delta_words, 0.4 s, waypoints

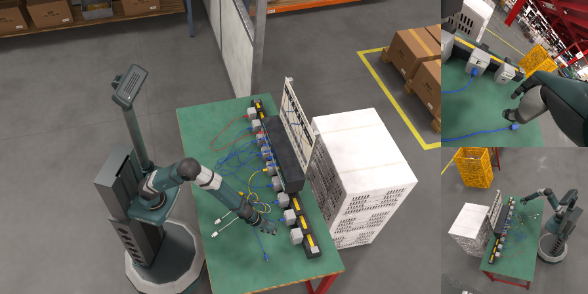R 206 1763 791, 7 100 -1, 96 -7 -28, 17, tips 15 25 125, 15 69 125, 6 44 74. Base. Camera 1874, -2 80 60, 100 2 0

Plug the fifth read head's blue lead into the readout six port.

R left 9 down 5 near 56 tipnear 23 ccw 21 tipleft 2 close 1t500500500i500500500m500500500 B500500500
